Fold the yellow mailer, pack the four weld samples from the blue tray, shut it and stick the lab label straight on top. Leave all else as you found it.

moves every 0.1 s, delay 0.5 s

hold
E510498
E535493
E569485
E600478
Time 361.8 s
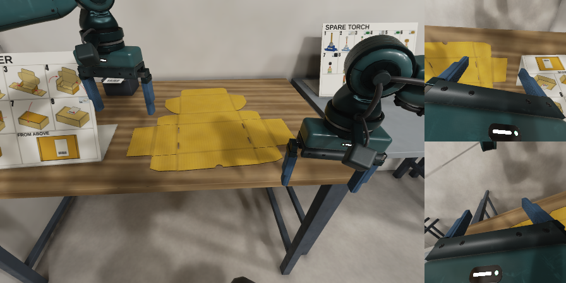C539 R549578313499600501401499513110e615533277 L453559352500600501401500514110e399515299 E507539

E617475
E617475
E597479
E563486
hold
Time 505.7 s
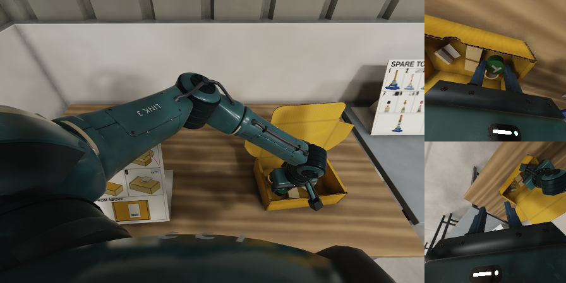C548 R593578287503596529417486554040e629530206 L556653334497597524401500490038e492563328 E532548

L500500500
L500500500500500500510
L500500500500500500509
hold
L500501500
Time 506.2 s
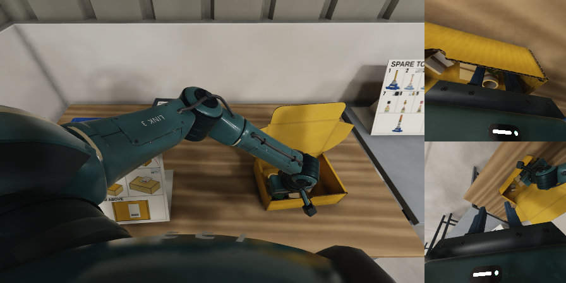C548 R593578287503596529417486554040e629530206 L556658334498597524401500490038e492566327 E532548

L500497499
L500479498
L500460497e494474513
L499453497500504500500e492469515
L497458497499509500500e489472514
L494468498498517499500e483477514
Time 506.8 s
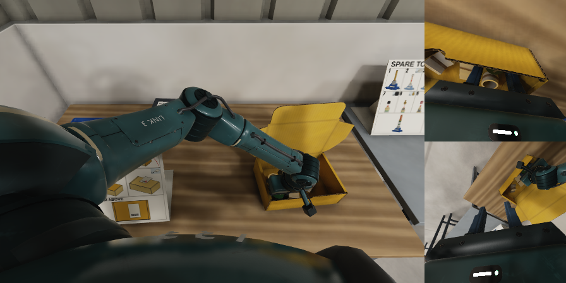C548 R593578287503596529417486554040e629530206 L556658333498597524401500490047e492566327 E532548

L491476499497524498500
L489480498496528498500
L489480498496528498500
L490480498496528498500
L490480498496529498500
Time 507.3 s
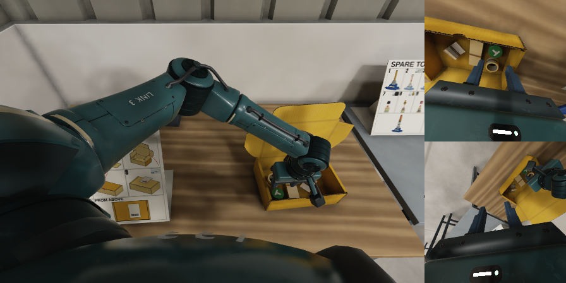C548 R593578287503596529417486554040e628530206 L555638332502597523400501503047e486553334 E532548

L489480497496529498500e475485507
L489481497496528498500
L489480497496528499500
L490481498496527498500
L493488498498518499500
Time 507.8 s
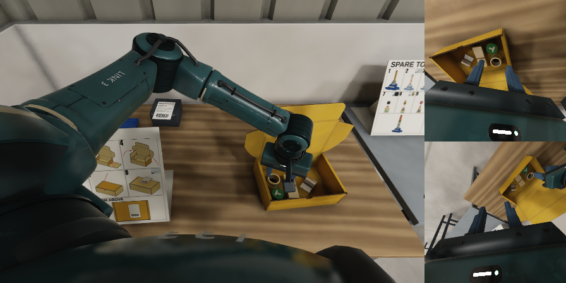C548 R593578287503596529417486554040e629530206 L549627331515598512415507552047e472546340 E532548

hold
hold
hold
hold
B500498503
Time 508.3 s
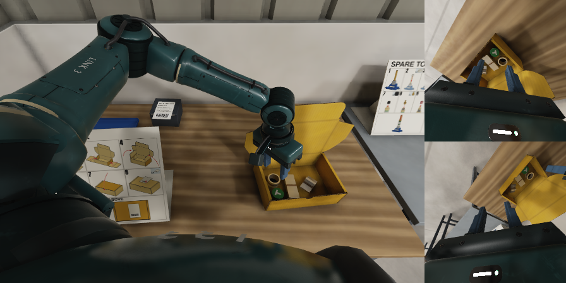C548 R593578287503596529417486554040e629530206 L544618330521598498447513584047e461540342 E532548

B500495507
L500500500 B501490513
B501486518
B502482523
B502479528
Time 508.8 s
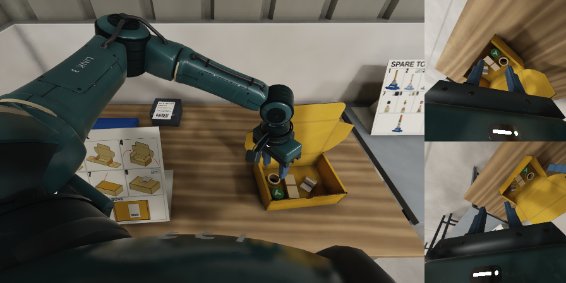C548 R593578287503596529417486554040e629530206 L544618330520598498448512584047e462540342 E532548

B503476532
B503473536
B503470540
B504467544
B504465547
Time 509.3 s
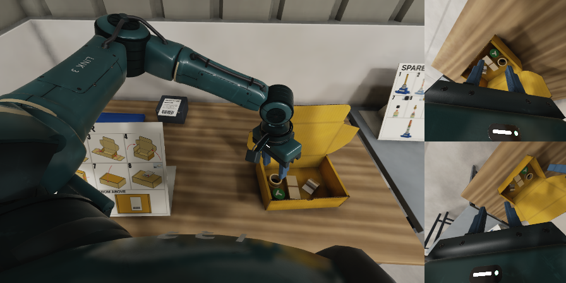C548 R593578287503596529417486554040e629530206 L544618330520598498448512584047e461540342 E532548

B504464549
B504462551
B505462551
B505461552
B505461552
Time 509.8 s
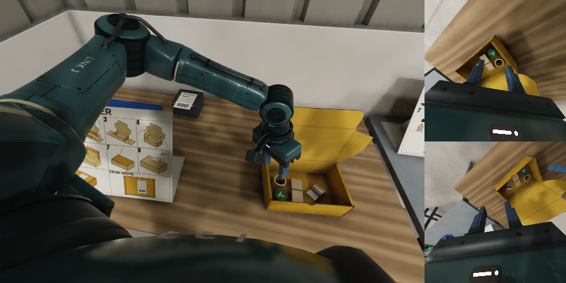C548 R593578287503596529417486554040e627530205 L544618330520598498448512584047e462540344 E532548

B505461552
B505462552
B504463550
B504464547
B504466545
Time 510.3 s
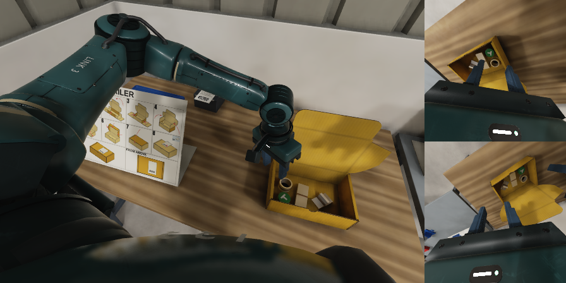C548 R593578287503596529417486554040e628530206 L544618330520598498448512584047e461540342 E532548

B504469541
B503472538
B503475534
B502478530
B502481526
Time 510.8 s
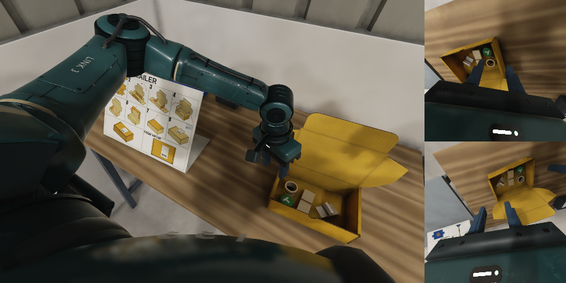C548 R593578287503596529417486554040e628530206 L544618330520598498448512584047e461540342 E532548

B501485521
B501488515
B501492510
hold
hold
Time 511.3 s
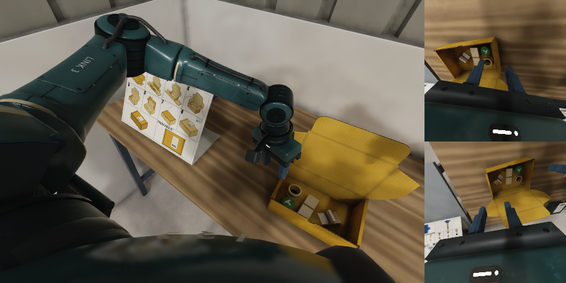C548 R593578287503596529417486554040e628530206 L544618330520598498448512584047e461540342 E532548

hold
hold
hold
E499500
E486500
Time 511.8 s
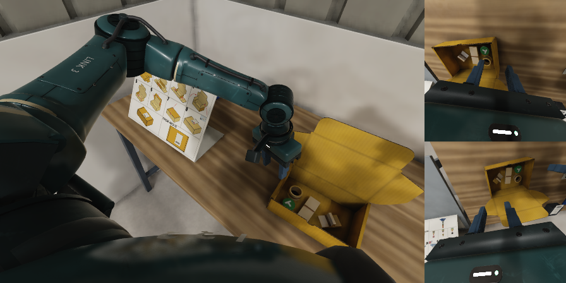C548 R593578287503596529417486554040e628530206 L544618330520598498448512584047e461540342 E532548

E458500
E424500
E396500
E385500
E392500
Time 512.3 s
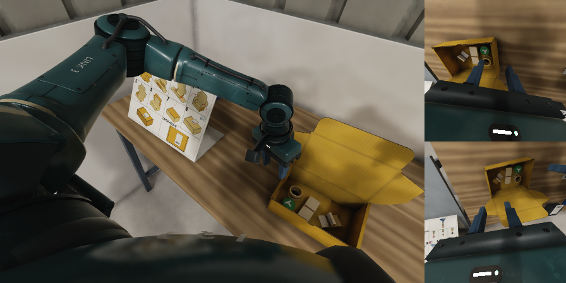C548 R592578288503596529416486553040e629530207 L543618330520598498447512584047e460540342 E531548

E419500
hold
hold
hold
hold
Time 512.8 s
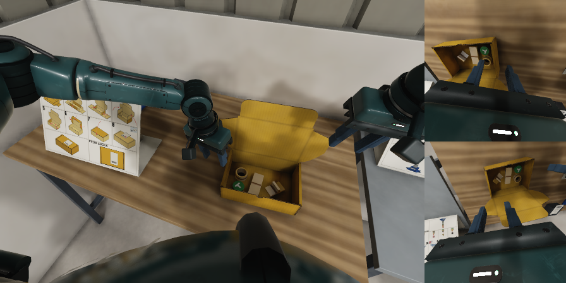C548 R554578325489596527401486507040e624530270 L491618339518598508414512549047e412540310 E503548

hold
hold
hold
R506509508494514504496 L496497506502504498489
R511519517488527509500 L492494513504509496500
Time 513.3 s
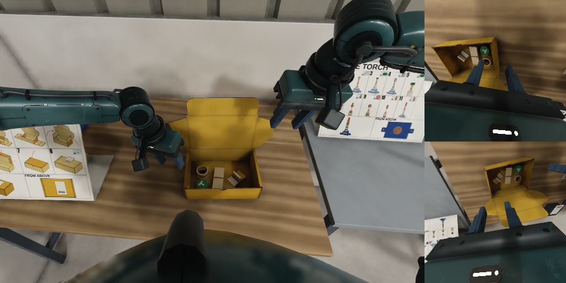C548 R538578332485596525401486491040e616530290 L473618336517598511407512534047e401540295 E494548

R513524521486533511500 L489493516505511495500
R513523521486533510500 L489493516505511494500
R513522521486533510500 L490493515505511495500
R513522521486533510500 L490492516505511495500
R513522521486533510500 L490492516505511495500
R512521522486533510500e500507501 L490492515505511495500
R511521522487533510500e498508502 L490492515505511495500
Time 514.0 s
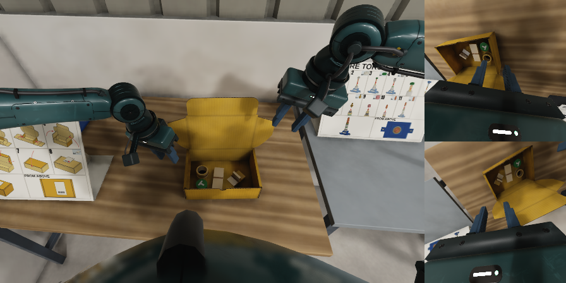C548 R542586339480597515408477531036e617534290 L470615341524596514413515546036e396541291 E494548

R511520524487533510500e497509503 L491493517506513494500
R509516532485529509500e487509514 L495493528511519492500
R505512539484524509500 L500492540517525490500
R500513540485520508500 L504496543519526489500
R498514535487516506500 L507499538517523491500
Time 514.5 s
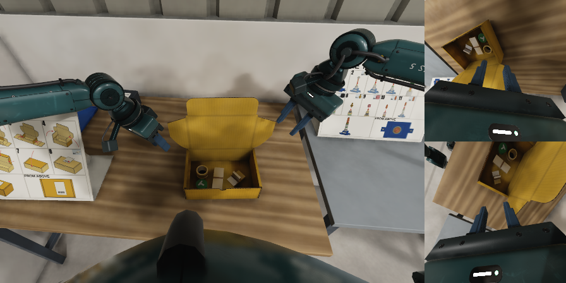C548 R549597350468595505448478583036e616540291 L464611349536592516425518564036e392543288 E494548

R498509520493509503500 L506501522510514495500
R500503507 L503500508504505498500
R501499500501501500500
hold
hold
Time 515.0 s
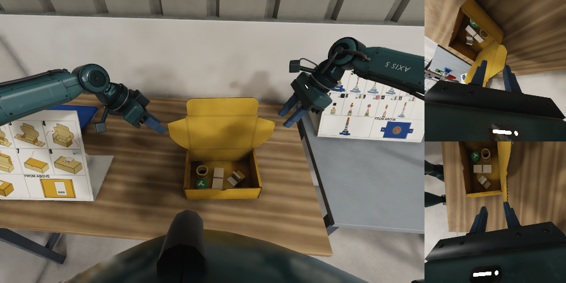C548 R553605366456590498491498600036e608544299 L463608364554582519454510588036e395551289 E494548

hold
hold
hold
hold
hold
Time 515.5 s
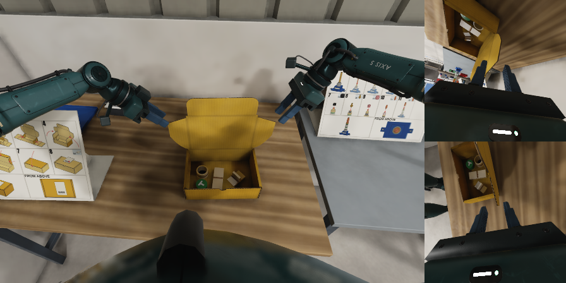C548 R552608371453588497500504600036e603546303 L464608370560577519465504594036e399554292 E494548

R500499499
hold
R501499499
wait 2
R496506500500501500500 L503505501501500500500
R494511499501502500500 L506510502
R493514499502502500500 L508513502502500500500
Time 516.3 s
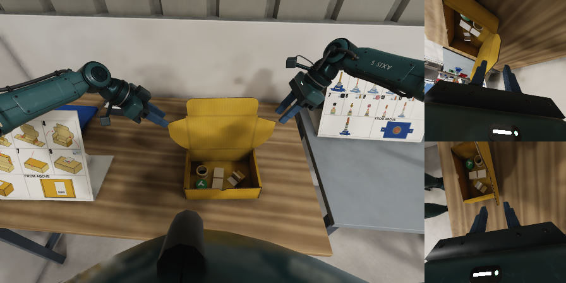C548 R552607371453588497500504600036e603546303 L464608370560577519465504594036e399554291 E494548

R494514500502502500500 L508512502
R493515499502502500500 L508512502502499500500e504503502
R493513499502503500500 L507511502502499500500
R496508500 L504507502
hold
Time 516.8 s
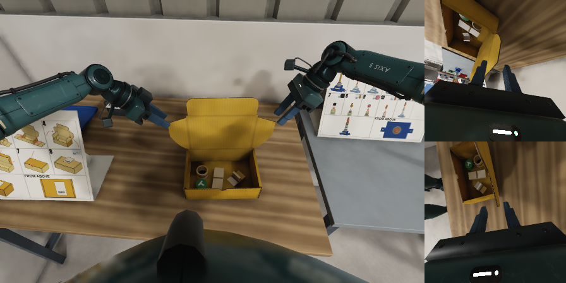C548 R551610371453588498501503600036e603548302 L466611370560577520465503594036e400556292 E494548

R500500500
hold
R500500500500500500464 L500500499500500500464
L500500497
R500500500 L501500495
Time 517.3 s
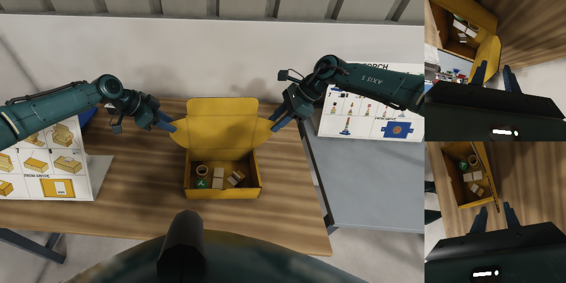C548 R548616370453588503505500600036e604550302 L469616371560576523465500593036e402558293 E494548

L501500494
L502500493
L501500493
L500500496
L500500497
hold
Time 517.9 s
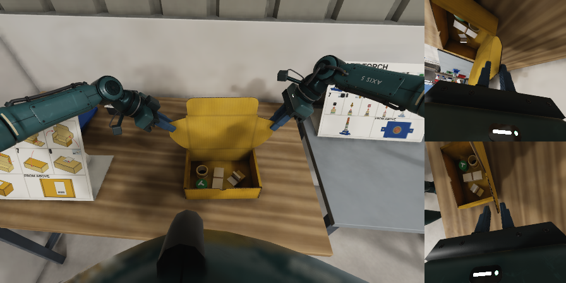C548 R548616370453588503505500600017e604550302 L469616370560576523464500593015e401558292 E494548

hold
hold
R500500496500513499500 L501500498500496500500
R499500491500525499500 L502500497500492500500
R498501488500530499500e522488482 L502500496500490500500
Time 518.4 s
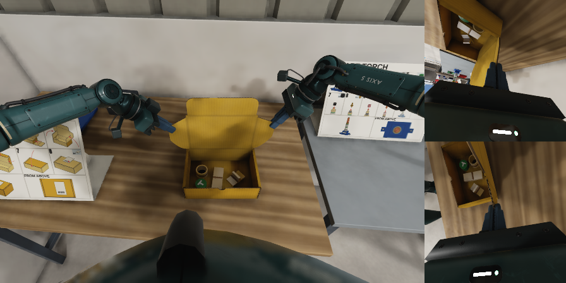C548 R548616370453588502505500600002e604550302 L470616367560576523465500594002e399557291 E494548

R497501489499530499500e515486488 L502500496499490500500
R496501490499531499500e510488492 L502500496499490500500
R495502490499531499500 L502501496499490500500
R494502492499532499500 L502501496499490501500e498488501
R494502493499532499500 L502501497499490501500
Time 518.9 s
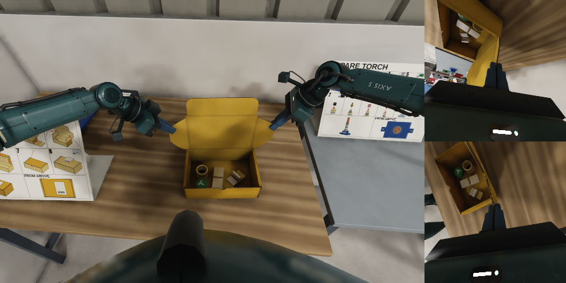C548 R547616367455588516532499595002e610547297 L470616366558576529456499590002e397556290 E494548

R493502495499532499500 L502501498499490500500
R493502496499532499500 L502501497499490500500
R493502497499532499500 L502501497499490500500
R493502498499530500500 L502501497499491500500
R497502499499521500500 L501501499499494500500
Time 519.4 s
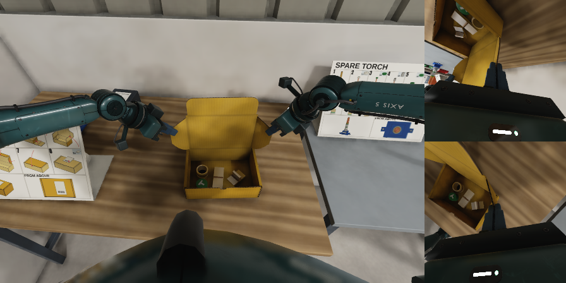C548 R543615362468588536573499568002e613543294 L472616365553576538442499581002e395553289 E494548

hold
L499501500
hold
R505502502499501499516
R510501503499489499500
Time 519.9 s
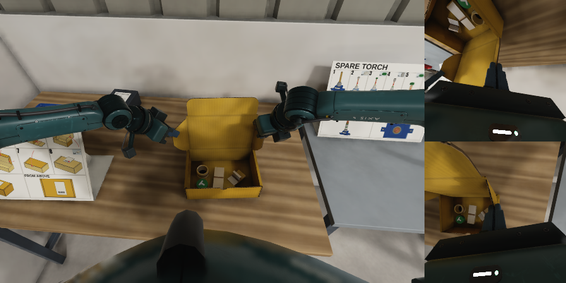C548 R538615359489588547598501522002e607544300 L473616363546576546429500570002e395550289 E494548

R511499503499476500500
R513496503500469500500
R512493503500467500500
R513489504500467501500
R513485503500466501500
